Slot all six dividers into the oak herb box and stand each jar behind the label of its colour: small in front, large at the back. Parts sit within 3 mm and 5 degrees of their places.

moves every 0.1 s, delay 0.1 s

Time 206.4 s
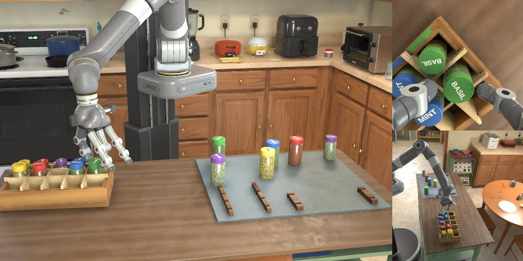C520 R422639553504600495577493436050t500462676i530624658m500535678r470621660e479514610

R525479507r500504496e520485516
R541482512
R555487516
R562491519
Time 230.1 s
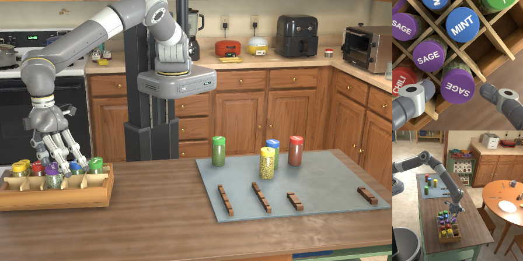C520 R396636537503600497577496436056t500459676i530619662m500538678r470624657e462530599

R535483518i500507494e531472515
R548487524e540469519
R555492528e541468524
R557496529e539470527
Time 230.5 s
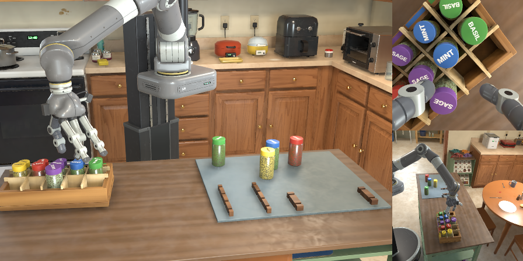C520 R410628544503600497577496436056t500459676i530624658m500538678r470624657e475517606

R557499530e537474529
R558500530e534476531
R559501529e531478533
R558502529e529480534
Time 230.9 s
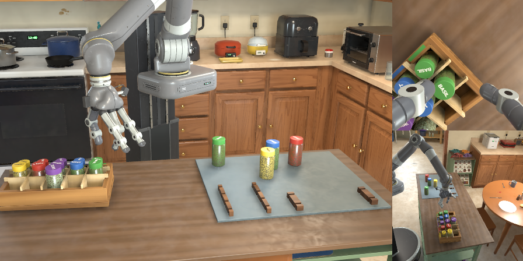C520 R435627558503600497577495436056t500459676i530625657m500538678r470624657e491505620

R558502530e526482534
R558502529e523483536
R558502529e520486536
R557502529e518487537
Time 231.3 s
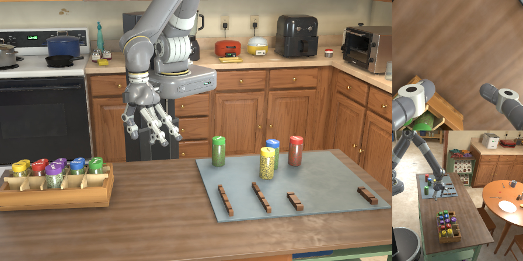C520 R461628571503600497577496436056t500459676i530625657m500539678r470624657e502496636

R558502530e516488537
R558502530e514490535
R557502529e512492534
R556503529e511495532
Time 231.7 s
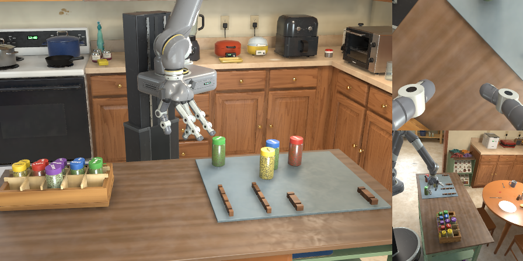C520 R487629584503600497577496436056t500459676i530625657m500539678r470624657e509491653

R554504528e510497528
R550504525e510498524
R539505519e509500517
R527505514e507501511
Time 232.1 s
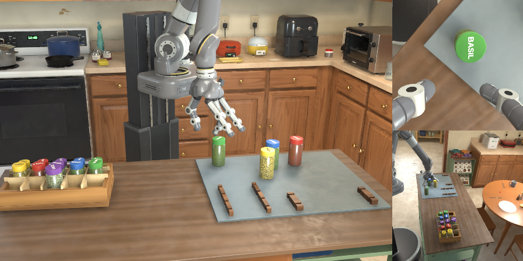C520 R511630597503600497577496436056t500459676i530625657m500539678r470624657e514489666

R516505509e505501505
R509504505
hold
hold
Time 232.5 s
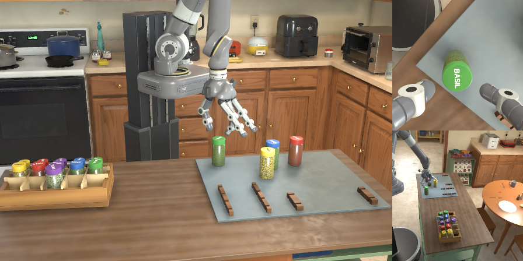C520 R519633602503600497577496436056t500459676i530625657m500539678r470624657e517490670

hold
R500511500
R500521500
R500522499
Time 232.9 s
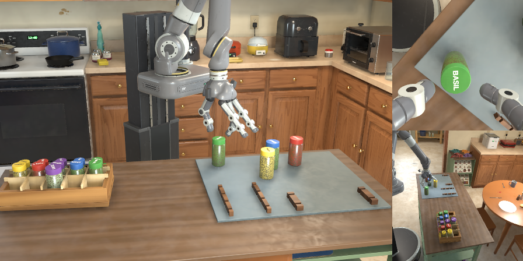C520 R520634602503600498577496436056t500459676i530625657m500539678r470624657e518491668

R500516499
R499508500
hold
hold
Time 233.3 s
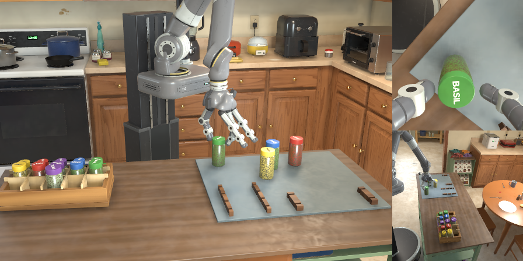C520 R520642601503600498577496436056t500459676i530625657m500539678r470624657e522494663

hold
Rt500505500m500495500
hold
Rm500495500
Rt500505500m500495500
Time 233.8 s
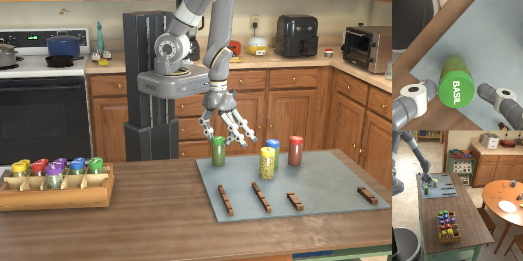C520 R520642601503600498577496436049t500463676i530625657m500535678r470624657e522494663

Rt500505500m500495500
Rm500495500
Rt500500501m500499500
Rt500505499i500499501m500491498r500498502
Rt500511497i500495504m500483495r500493506
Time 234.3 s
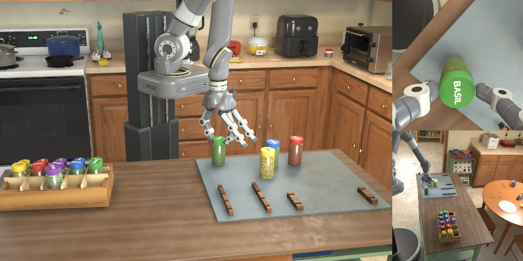C520 R520642601503600498577496436042t500466676i530625657m500531678r470624657e522494663

Rt500516495i500491508m500477492r500493506
R500495500t500516495r500492506
R500486500t500517495i500492506m500477492r500492506
R497476498i500492506r500492506
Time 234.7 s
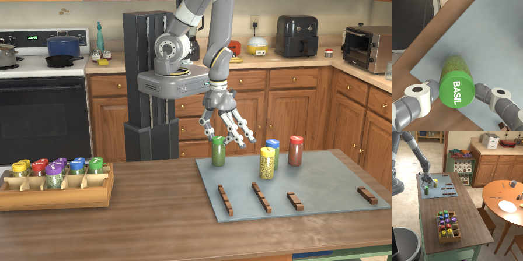C520 R520641601503600498577496436039t500467676i530618663m500529678r470617663e522494663

R491470495i500492506r500492505e483488516
R479469487500500500500i500492505r500492505e481489509
R464472476i500496502r500492505e480492496
R451477468r500492505e483496485
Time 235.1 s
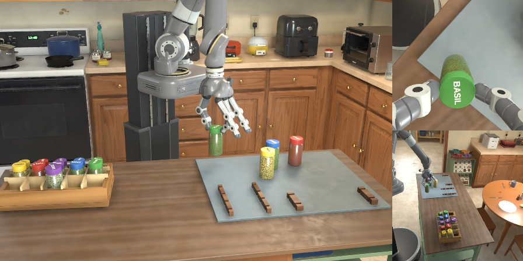C520 R515629598504600497577495436039t500467675i530608670m500529678r470607670e514489669

R446482465i500496502r500493504e488501477
R445485465i500494503r500496502e493504472
R446487465i500493504r500498501e495507469
R446489465i500495503r500498501e494509466
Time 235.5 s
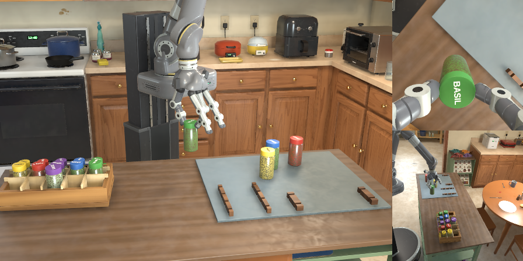C520 R492620584504600498577495436039t500467675i530603672m500529678r470599675e507488659

R444490465i500495502e492511463
R443490464e490513461
R444490464e486515461
R444491464i500498501r500499500e482517461
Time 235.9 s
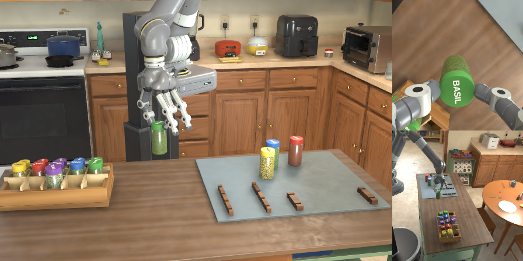C520 R467615567504600498577496437038t500467675i530596676m500529678r470598675e504493643

R444491464e479519461
R444491465e476521462
R446492466r500498501
R453495470
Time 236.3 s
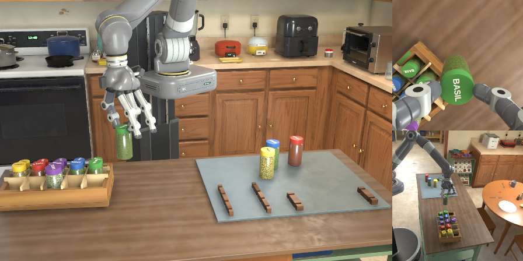C520 R442612551504600498577496436038t500468675i530595677m500529678r470597676e495502624

R464497477
R476499485
R487501491
R494502495
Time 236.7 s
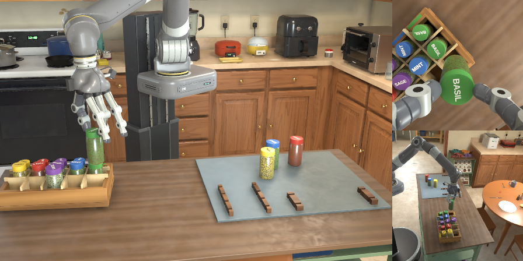C520 R426610540504600498577496436038t500468675i530594677m500529678r470595677e484510613

R498501498
hold
hold
hold
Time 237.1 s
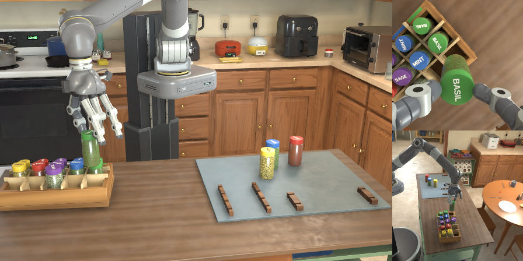C520 R424611539504600498577496436038t500468675i530594677m500529678r470595677e482511612

hold
R500504500
R500510501501500500500
R499518501e501510491
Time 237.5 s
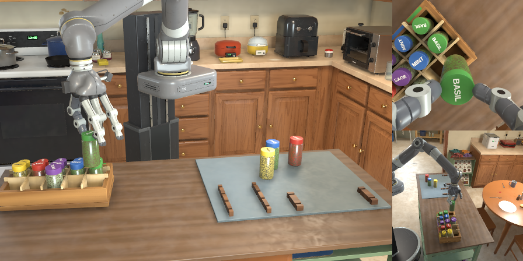C520 R424613539503600498577496436038t500468675i530594677m500529678r470595677e482511612

R499523500
R500522500
R500518501500500500500
R500516501
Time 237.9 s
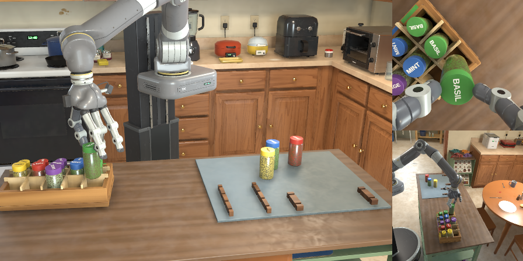C520 R424622539504600499577496436038t500468675i530594677m500529678r470595677e483516608

R500517500
R500521500
R500524500
R500521500
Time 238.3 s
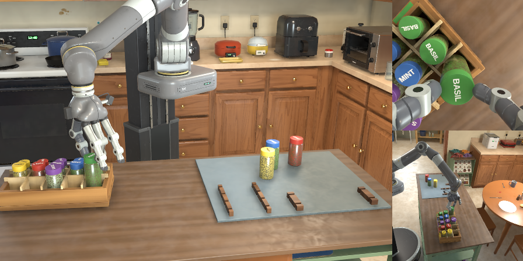C520 R424631539504600499577496436038t500468675i530594677m500529678r470595677e482519606

R501516500e501509493
R500510500
R500506501
hold
